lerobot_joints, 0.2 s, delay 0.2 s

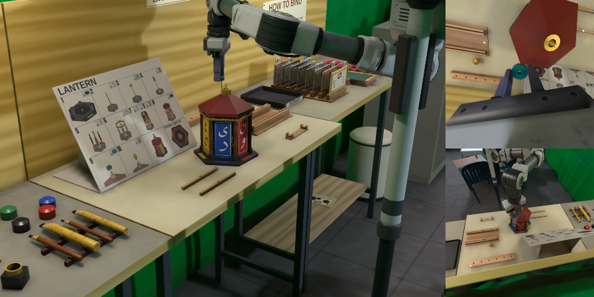R joints -73 104 87 87 -104 -93 -60, 734 261 229, 1 0 -100, -71 71 0, 31. Torso joints 674. Base. Camera -686 1158 677, 78 -50 -38, -54 -84 0
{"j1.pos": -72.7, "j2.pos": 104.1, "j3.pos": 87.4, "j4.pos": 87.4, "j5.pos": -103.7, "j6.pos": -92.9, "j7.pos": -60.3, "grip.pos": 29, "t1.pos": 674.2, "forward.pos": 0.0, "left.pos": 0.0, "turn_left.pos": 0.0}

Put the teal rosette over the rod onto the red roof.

{"j1.pos": -81.6, "j2.pos": 106.5, "j3.pos": 83.7, "j4.pos": 92.7, "j5.pos": -106.7, "j6.pos": -95.2, "j7.pos": -57.7, "grip.pos": 0, "t1.pos": 674.9, "forward.pos": 0.1, "left.pos": 0.1, "turn_left.pos": 0.0}
